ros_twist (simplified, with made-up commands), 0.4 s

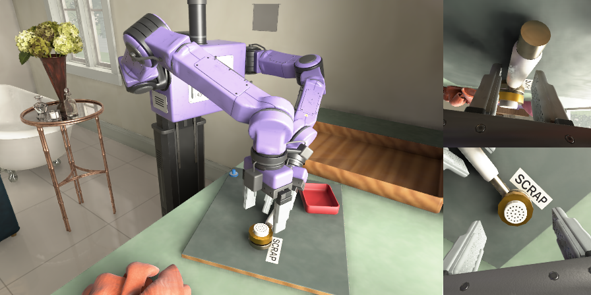R 627 -239 102, 0 0 -100, 100 -8 0, 84. L 588 -148 37, 25 -62 -74, 93 37 0, 39. Base. Camera 957 -625 497, -70 57 -43, 63 78 1

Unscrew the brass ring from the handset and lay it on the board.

right_twist: {linear: {x: -0.002, y: 0.002, z: -0.001}, angular: {x: 0.00, y: -0.01, z: -1.64}}
right_gripper: {position: 0.084}
left_twist: {linear: {x: 0.001, y: 0.000, z: -0.002}, angular: {x: 0.00, y: 0.00, z: 0.00}}
left_gripper: {position: 0.039}
cmd_vel: {linear: {x: 0.000, y: 0.000}, angular: {z: 0.000}}
